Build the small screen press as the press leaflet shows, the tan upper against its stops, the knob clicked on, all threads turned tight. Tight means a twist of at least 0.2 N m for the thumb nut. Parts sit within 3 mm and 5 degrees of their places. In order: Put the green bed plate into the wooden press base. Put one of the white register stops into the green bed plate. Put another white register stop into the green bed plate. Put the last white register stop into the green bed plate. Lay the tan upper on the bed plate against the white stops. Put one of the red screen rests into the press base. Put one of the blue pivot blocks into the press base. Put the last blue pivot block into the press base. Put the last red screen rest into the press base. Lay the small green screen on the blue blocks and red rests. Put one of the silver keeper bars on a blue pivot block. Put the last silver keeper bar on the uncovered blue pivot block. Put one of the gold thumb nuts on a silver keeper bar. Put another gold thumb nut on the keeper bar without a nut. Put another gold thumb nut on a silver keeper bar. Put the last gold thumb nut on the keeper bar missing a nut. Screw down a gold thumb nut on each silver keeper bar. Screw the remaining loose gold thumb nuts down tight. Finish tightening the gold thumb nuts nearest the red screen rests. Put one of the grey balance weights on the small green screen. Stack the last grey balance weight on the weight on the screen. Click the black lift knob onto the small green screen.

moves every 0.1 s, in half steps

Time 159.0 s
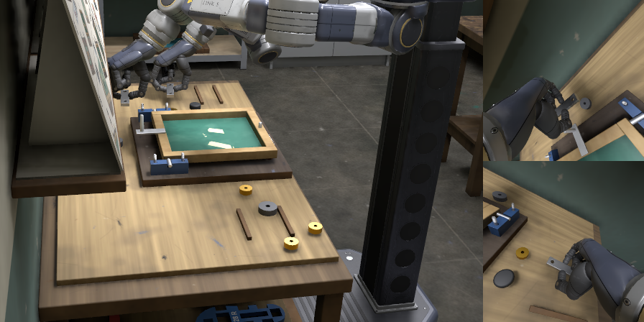C527 R464672679501598479400500495006t518532606i518561608m506545565r490541558l478541553e524661751 L447651610504598480598501521005t518468607i518440608m506456565r490459558l479459552e529591572

R494454456502576499500t500501499l501499502 L548492434499418498500e496486509
R494458458502574499500i501496498r500500501 L547502439499424498500e494496508
R496464464501560502500t500502499 L542508444499430498500e495502506
R497470470501546502500i501495498r500500499l500501499e438438451 L540510451499436498500e494498508
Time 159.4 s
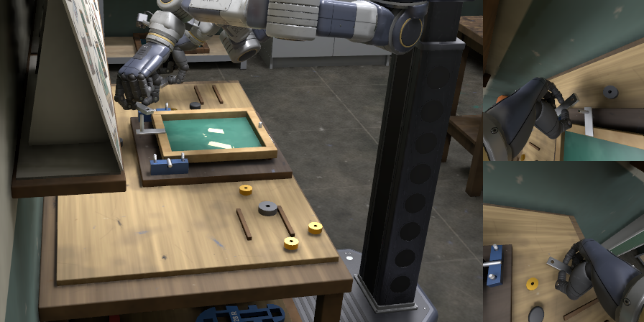C527 R462663671490598481411500546006t518531606i518560608m506544567r490541560l479540554e508654733 L457651597514598486570501571006t518468607i518440608m506456565r490459558l478459552e530588573

R499476475500538500500m500501499e419384492 L536512458501444498500e494500508
R497480484500534500500m500501498r500501498e424364503 L531514464501452498500
R497484488500532500500l500500499e445380491 L527518465499456498500
R499480484499534498500e460388470 L529518463499454498500
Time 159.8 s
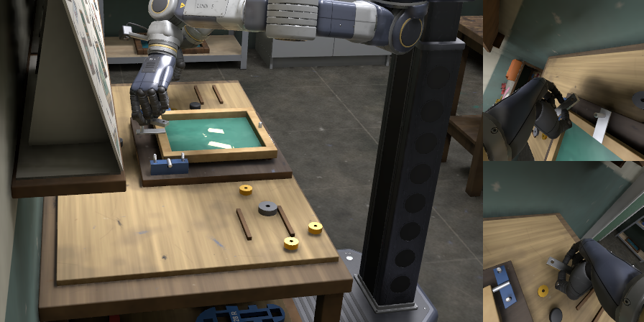C527 R461659666485598485427499568006t518532607i518560608m506545565r490542558l479541553e493629730 L464654588519598492538500592006t518468607i518440608m506456565r490459558l478459552e529589573

R498470471501548498500e468364439 L535524456500446500500
R494462464501562498500e481360414 L539528449500438500500
R494462464500560500500e500390415 L537528454499444498500
R498470471498548501500e510422426 L529522464499456498500
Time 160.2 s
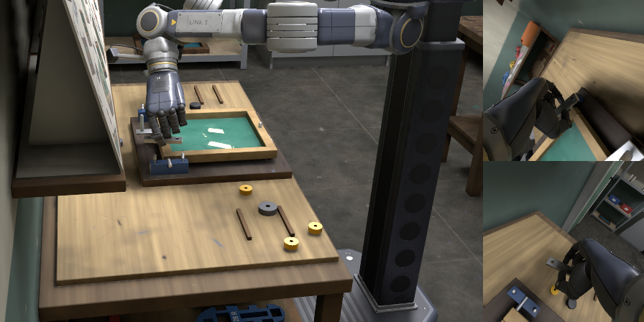C527 R460652659481598493460499592006t518532607i518560608m506545565r490542558l478541553e489601714 L472660578520598501497499600006t518468607i518440608m506456565r490459558l478459552e530594571

R499480484498534501500e512450447 L521514477500470500500
R500486492500520500500e509474468 L513506488500482500500e500502500
R501492498499508498500e504490484 Le497494505
Rt500501499i501497498m500500501 L502498501
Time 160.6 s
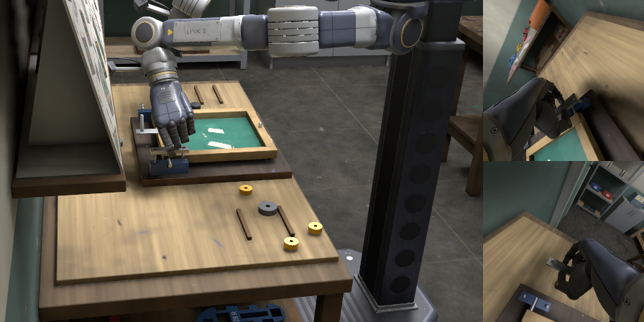C527 R459649656480598496477499597006t518532607i518560608m506545565r490542558l478541553e491594706 L475662575520598505481499598006t518468607i518440608m506456565r490459558l478459552e530595570

Rm500500502r500499501l500500501
Ri501496498r500499502
Ri500496498m500499502l501499502
hold
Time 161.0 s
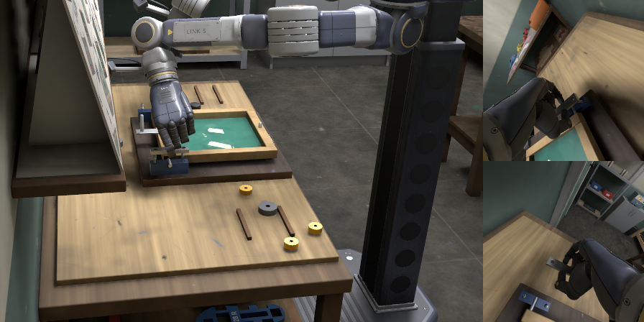C527 R459649656480598496477499597006t518532606i518561608m506544567r490541560l478541554e491594707 L475663574520598505481499598006t518468607i518440608m506456565r490459558l478459552e530595570

hold
hold
hold
R501498504 L501498504
hold
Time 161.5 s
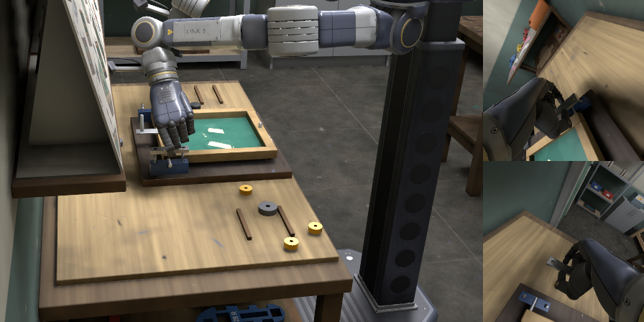C527 R459649657480598496477499597005t518532606i518561608m506543568r490541560l479540555e491594707 L474662575520598505481499598006t518468607i518440608m506456565r490459558l478459552e530595570

hold
hold
L501504504501500502500t499496498i501506498r500499499
L499510504499500504500t499494497i501508497m500500499l500499499
L501512504r500499498
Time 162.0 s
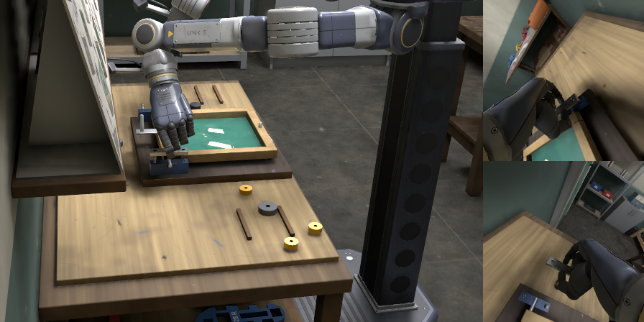C527 R459649657480598496477499597005t518532606i518561608m506543568r490541560l479540555e491594707 L474664575519598504481499598005t517468607i518440609m506456564r490458557l478459552e530596570

L503510503t500493496i502509495m500499498
L502506501r500499499
hold
hold
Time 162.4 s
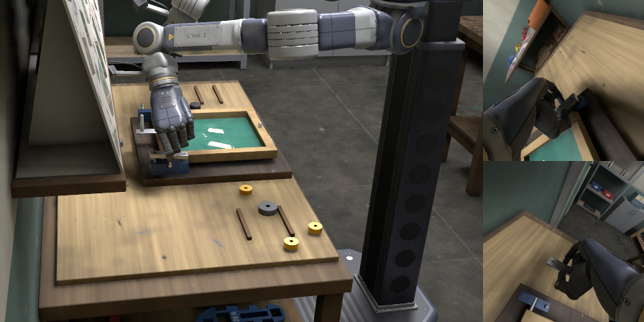C527 R459649657480598496477499597005t518532606i518561608m506543568r490541560l479540555e491594707 L474665575518598504481499598006t517468606i519440609m506455563r490457556l478458551e530597570

hold
L501486504
R503498503 L501476504
L503482503
